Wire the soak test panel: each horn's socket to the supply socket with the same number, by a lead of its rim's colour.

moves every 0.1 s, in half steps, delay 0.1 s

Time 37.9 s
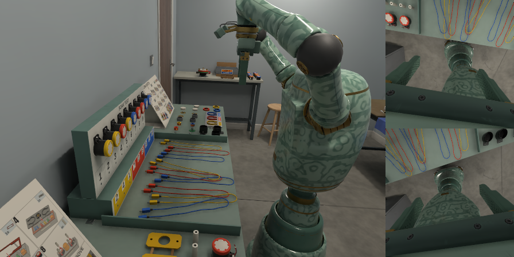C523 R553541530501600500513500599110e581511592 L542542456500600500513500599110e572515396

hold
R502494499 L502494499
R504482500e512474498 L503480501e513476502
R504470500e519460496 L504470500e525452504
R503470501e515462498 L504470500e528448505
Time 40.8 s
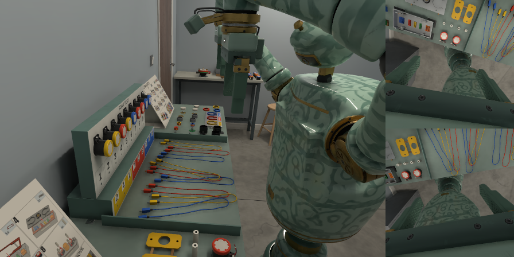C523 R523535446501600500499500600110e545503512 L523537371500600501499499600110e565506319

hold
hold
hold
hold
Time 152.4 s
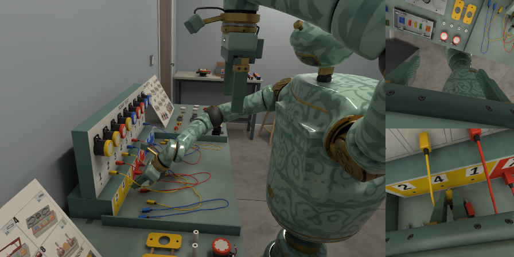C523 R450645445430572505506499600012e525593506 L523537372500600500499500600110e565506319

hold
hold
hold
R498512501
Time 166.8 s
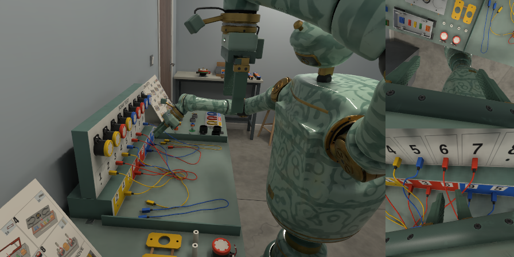C523 R461626525432570481474500597022e568599552 L523537373500600501499499600110e565507319

R540526562498498501500e546552481
R546530568e550546483
R553532573500502500500e551540485
R556532574e551534485
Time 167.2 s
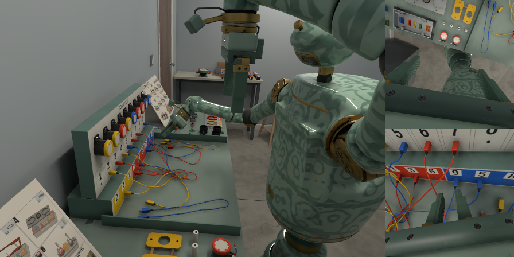C523 R470633539432570480473501596022e579608548 L523537373500600501499499600110e565506319

R559530572501504497500e549528486
R559528568e544522489
R555524561503504498500e541518491
R547518549e534514490
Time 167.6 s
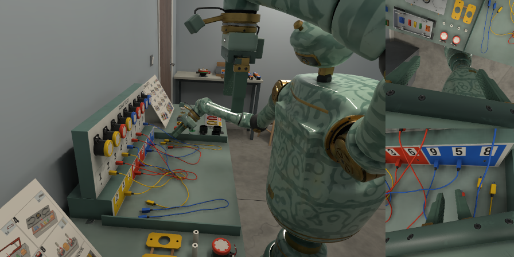C523 R483639553432571482475501597022e589613546 L523537373500600501499499600110e565507319

R538512538503504498500e526508492
R525508525
R514504513
hold
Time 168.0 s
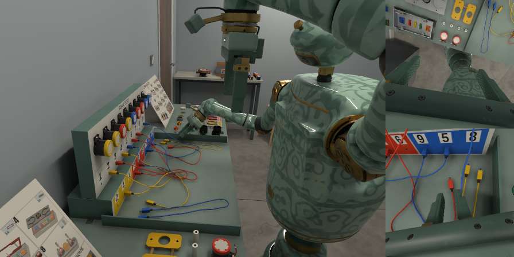C523 R489641559433572484477500597022e593614545 L523537373500600500499500600110e565506319

hold
hold
hold
R486510492
R473522485498502501500
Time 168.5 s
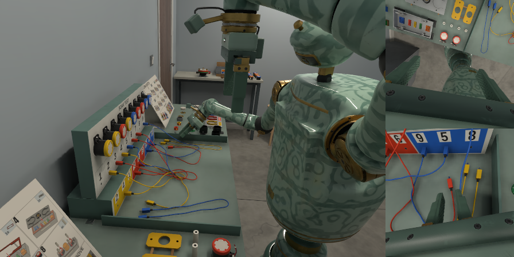C523 R488642559433572484477500597022e592615544 L523537373500600500499500600110e565506319

R458536483
R452544484
R455540489
R465534495
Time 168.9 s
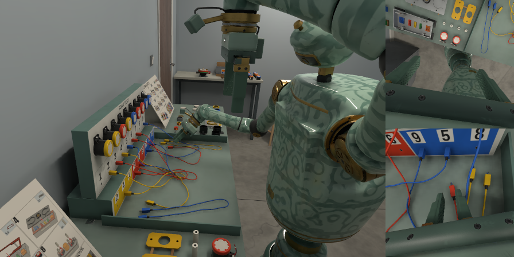C523 R478651555432572483477501597022e584618541 L523537373500600500499500600110e565506319

R476524502
R485518506
R492520507
R498522504
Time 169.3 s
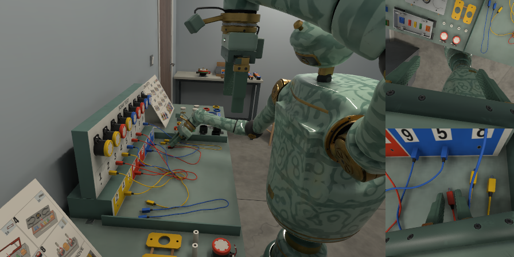C523 R475655556432572483477501597022e579618539 L523537373500600500499500600110e565506319

R500514500
hold
hold
R500500500500502500478
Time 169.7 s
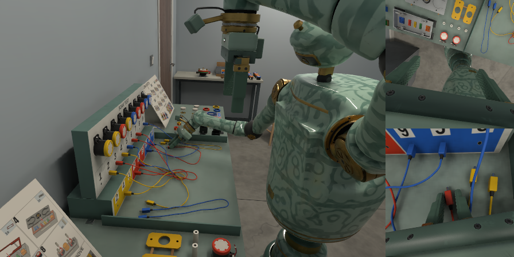C523 R475657556432572484477501597022e579619538 L523537373500600500499500600110e565506319

hold
R502500499
hold
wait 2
R502476496e503500501
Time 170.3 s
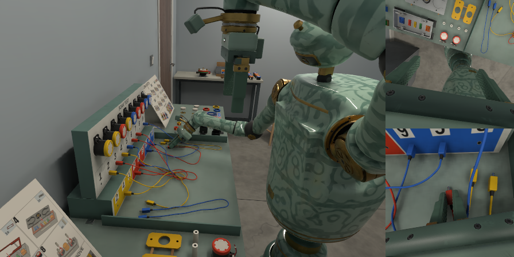C523 R475657556432572484478501598012e579619538 L523537373500600500499500600110e565506319

R505448493
R506418487
R507400480
R501400461500502500500
